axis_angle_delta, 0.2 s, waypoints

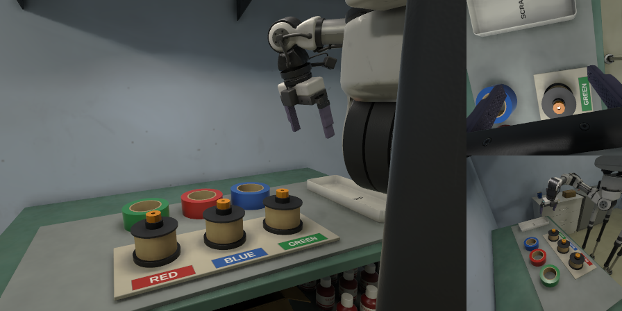R 640 -223 1050, 2 -35 -94, -100 1 -3, 110. Base. Camera 87 255 1140, 88 -42 -21, -44 -90 -4

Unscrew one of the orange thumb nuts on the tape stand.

position: -0.2 1.2 -1.4; rotation: 0.12 -0.02 -0.99 12.1
base: 0.0 0.0 0.0
